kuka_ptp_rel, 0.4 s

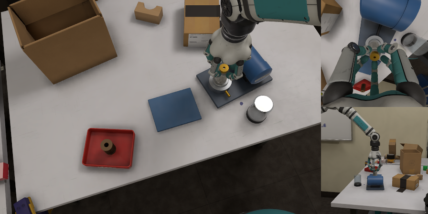R joints 0 58 76 0 46 -147, 701 -1 118, 0 0 -100, -84 54 0, 33, tips 0 -24 146, 23 -8 146, 15 20 147, -14 20 146, -24 -8 147. Torso joints 746. Camera 386 280 791, 38 -10 -92, -39 -92 -6

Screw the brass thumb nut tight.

PTP_REL {A1 -0.07, A2 0.02, A3 -0.04, A4 -0.11, A5 0.10, A6 -17.39}
GRIP(33.0)
